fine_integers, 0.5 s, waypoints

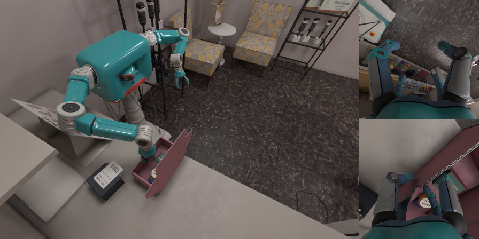R 526 -370 899, -4 0 -100, 100 -1 -4, 30, tips 0 -22 123, 20 0 123, 0 21 123, -21 0 123. L 319 301 824, 26 0 -97, -1 100 0, 96, tips 0 54 123, 55 0 123, 0 -55 123, -55 0 123. Base. Camera 853 -612 1696, -32 53 -79, 85 53 1
52600,-37001,89891,-22096,-21908,483,3006,0,-2217,12276,2050,0,12329,0,2128,12304,-2083,0,12327,31939,30135,82390,-181,28814,12,9595,0,5448,12307,5506,0,12278,0,-5487,12311,-5463,0,12291,0,0,0

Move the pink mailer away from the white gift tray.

52601,-37001,89897,-22096,-21908,482,1403,0,-1444,12328,1037,0,12343,0,1213,12316,-1070,0,12341,31946,30138,82386,-182,28818,12,9617,0,5387,12339,5571,0,12281,0,-5454,12314,-5452,0,12252,7,-1,1
